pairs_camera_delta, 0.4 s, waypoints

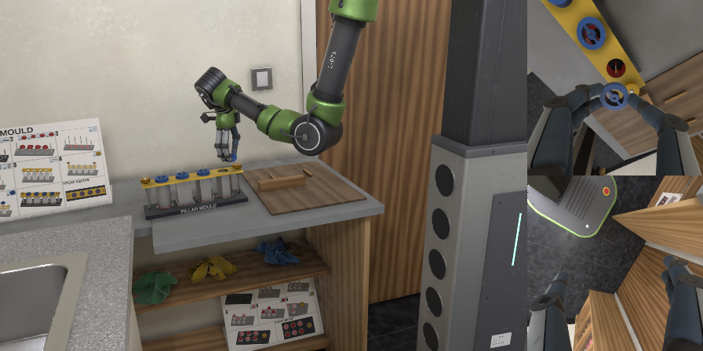R 585 54 1192, -15 83 54, -75 -45 48, 126, tips 0 -75 146, 12 74 147, -12 74 147. L -104 -66 1310, 6 94 33, 38 -33 87, 32, tips 0 25 145, 12 -24 147, -12 -24 147. Base. Camera 1384, -6 -94 -33

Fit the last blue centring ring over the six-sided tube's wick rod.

R: position x=+0 y=+0 z=+0 rotation rx=+0.1 ry=+0.0 rz=+0.1 thumb thumb_x=+0 thumb_y=+0 thumb_z=+0 index index_x=+0 index_y=+0 index_z=+0 middle middle_x=+0 middle_y=+0 middle_z=+0 | L: position x=-12 y=-1 z=+6 rotation rx=+0.0 ry=-0.2 rz=+0.2 grip=-15 thumb thumb_x=+0 thumb_y=-12 thumb_z=-4 index index_x=+0 index_y=+9 index_z=-2 middle middle_x=+0 middle_y=+11 middle_z=-3 | base forward=+0 left=+0 turn_left=+0.0
